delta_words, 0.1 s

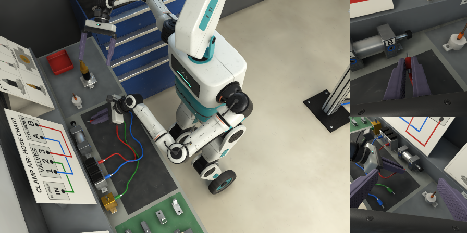R -387 1192 1013, -22 59 -78, -96 1 28, 120. L -411 1401 825, -80 60 -1, -13 -16 98, 12. Base. Camera 1463, -2 86 51, 100 2 0

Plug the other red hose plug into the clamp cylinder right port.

R right 0 L left 2 down 3 near 9 tipaway 1 ccw 9 tipright 1 close 12 B500500500
